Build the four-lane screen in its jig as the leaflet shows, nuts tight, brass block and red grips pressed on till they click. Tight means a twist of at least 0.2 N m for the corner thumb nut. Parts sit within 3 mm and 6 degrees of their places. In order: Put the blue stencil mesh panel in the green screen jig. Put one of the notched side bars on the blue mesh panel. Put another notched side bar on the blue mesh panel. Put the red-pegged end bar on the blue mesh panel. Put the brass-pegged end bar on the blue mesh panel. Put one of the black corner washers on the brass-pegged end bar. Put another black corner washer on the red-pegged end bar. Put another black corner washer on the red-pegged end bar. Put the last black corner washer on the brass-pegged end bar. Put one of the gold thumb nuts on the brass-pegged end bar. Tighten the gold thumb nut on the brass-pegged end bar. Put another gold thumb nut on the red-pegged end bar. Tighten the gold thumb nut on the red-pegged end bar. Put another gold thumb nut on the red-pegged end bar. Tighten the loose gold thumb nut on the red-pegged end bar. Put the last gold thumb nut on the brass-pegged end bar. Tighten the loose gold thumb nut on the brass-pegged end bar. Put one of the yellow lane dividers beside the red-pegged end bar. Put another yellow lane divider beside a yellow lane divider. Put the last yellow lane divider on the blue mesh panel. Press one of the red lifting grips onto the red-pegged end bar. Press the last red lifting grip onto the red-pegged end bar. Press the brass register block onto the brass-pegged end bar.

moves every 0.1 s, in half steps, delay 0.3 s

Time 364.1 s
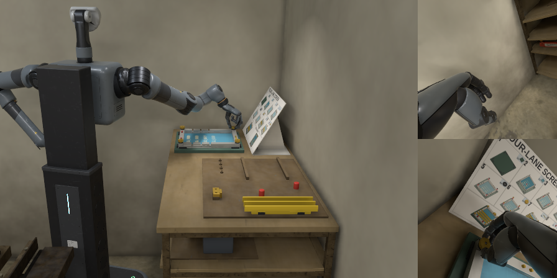C519 R537669804500600500598500482016t514530623i525564625m506561623r486543557e471617727 L322707760500600501476501403030t517476624i526430625m506430625r487459566e252597733

R500500500
Rt506527489
hold
Rt504520493i499488496m500491497
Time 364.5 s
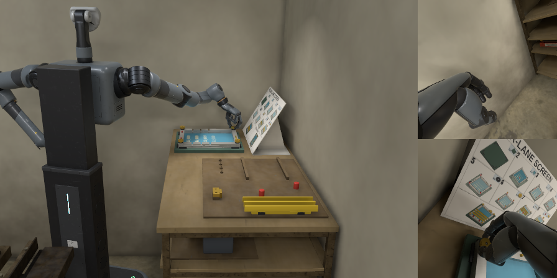C519 R537669805500600500594500467016t519530623i525563625m506562623r486543557e466611735 L322708760500600501476501403030t517476624i526430625m506430625r487459566e252597733

R500498500t501507498i500496499m500497499
Rt500499500i500501500m500501500
Rt500499500i500501500
Rt501499500i500502500m500502500
Rt501499500i500502500m500502500
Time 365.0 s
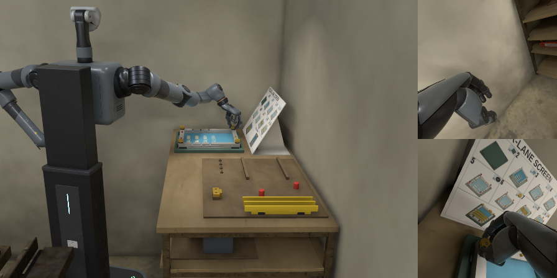C519 R537669805500600500594500467017t519530623i525564625m506562624r486543557e466611735 L322708760500600501476501403030t517476624i526430625m506430625r487459566e252597733

Rt500495500i501506500m500506500r500499502
Rt499495500m500507500r500499505
Rt498496500i500503499r500498506
Rt498499500m500502500r500498506
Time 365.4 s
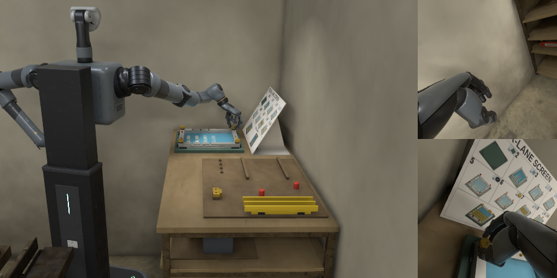C519 R537669805500600500594500467024t519526623i525568625m506566624r486543557e466611735 L322708760500600501476501403030t517476624i526430625m506430625r487459566e252597733

Rm500500501r500499505
hold
Rr500500502
R500500500500496500500i500500501
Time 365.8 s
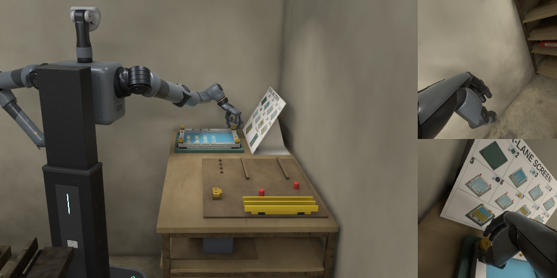C519 R537669805500600500594500467032t518523623i526571624m506571624r487540564e466611735 L322708760500600501476501403030t517476624i526430625m506430625r487459566e252597733

R498502501500474500500r500500501
R499502498500452500500
R502498493500438500500e542554418
R503498495501432502500
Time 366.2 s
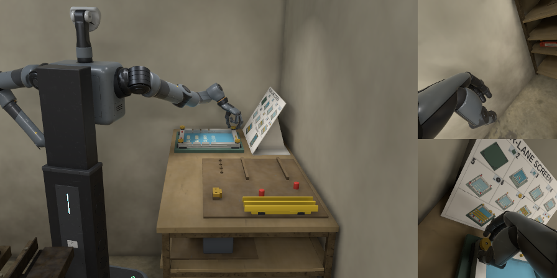C519 R536669805500600500596500470032t517523623i526571625m506571625r487540566e466611735 L322708760500600501476501403030t517476624i526430625m506430625r487459566e252597733

R502498499501428502500
R500500500500428500500
R499500498502446499500
R500500500503476500500
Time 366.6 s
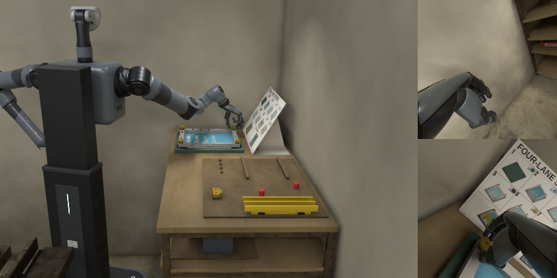C519 R537669804499600500598501517031t517523623i526571625m506571625r487540567e475622719 L322707760500600501476501403030t517476624i526430625m506430625r487459566e252597733

R500500500
hold
hold
hold
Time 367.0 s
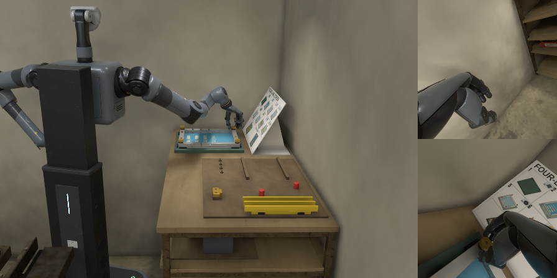C519 R537669804500600501588500547031t517523623i526571625m506571625r487540567e480624709 L322707760500600501476501403030t517476624i526430625m506430625r487459566e252597733

Ri500498500m500499500
R500498500t500504501i499494500m500494500
R498498501i499494500
Rt500505500i499493500m500494500
R498502501t500506499i500499499m500494499
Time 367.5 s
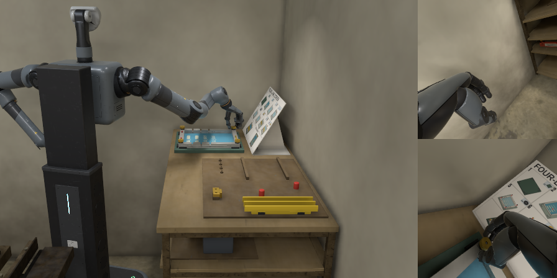C519 R537669804500600501588500547031t517523623i526570625m506571625r487540567e480624709 L322708760500600501476501403030t517476624i526430625m506430625r487459566e252597733

Rt500506499m500499499
R497502500498500501500t500501500i500496499m500499499
Rt501510497i499490498m500494497r500500499
Rt502520493i499484496m500487495r500500497
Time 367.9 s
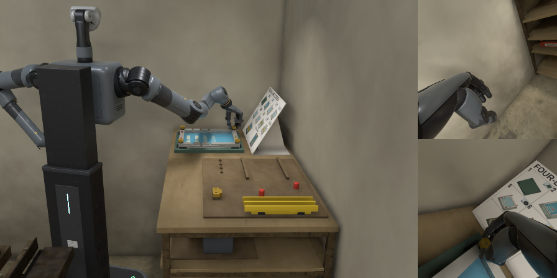C519 R537668805500600501588500547021t517528624i525565625m506565625r487540567e480624709 L322708760500600501476501403030t517476624i526430625m506430625r487459566e252597733

Rt503528489i498482494m500484493
Rm500485494r500500497
R499500498500508500500r500500497
R499500498500518500500r500500497
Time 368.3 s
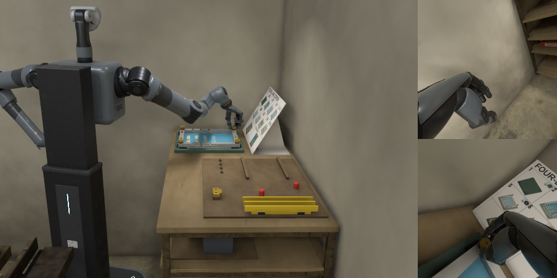C519 R537669805499600500588501547017t517530623i525564625m506564624r487540566e479624710 L322708760500600501476501403030t517476624i526430625m506430625r487459566e252597733

R497500500500526500500m500486494r500500497
R499500498500532500500
R499500498500534500500r500501497
R499500498500536500500
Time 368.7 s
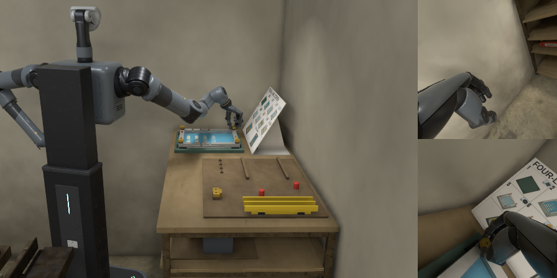C519 R536669805499600500591500541016t516531623i525564625m506563624r487540562e479624711 L322708760500600501476501403030t517476624i526430625m506430625r487459566e252597733

R499500498500536500500t508527490r500501498
R499500498499534498500
R499498496497522500500t512527489m500484493r500501499
hold
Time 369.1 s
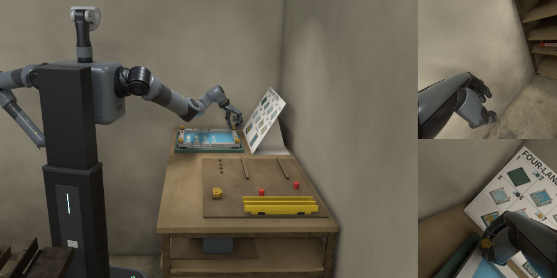C519 R536669805500600501599500515016t511531623i525563625m506564625r487541558e475622718 L322708760500600501476501403030t517476624i526430625m506430625r487459566e252597733

hold
R497500500
R497500500500504500500t512528489m500487494r500501499
R498498501500516500500
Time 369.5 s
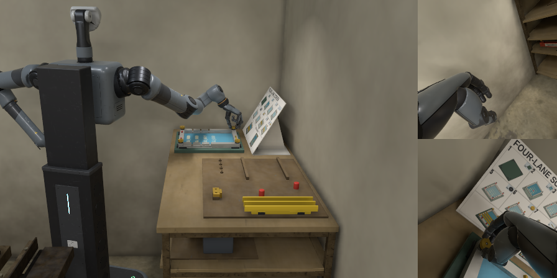C519 R537669805500600500600500503016t512531623i525563625m506563624r487542557e473621721 L322708760500600501476501403030t517476624i526430625m506430625r487459566e252597733

R498498501500532500500
R500500503500546500500
R498500507500550500500e460440575
R497500505500536500500t513528489i498482494m500493497
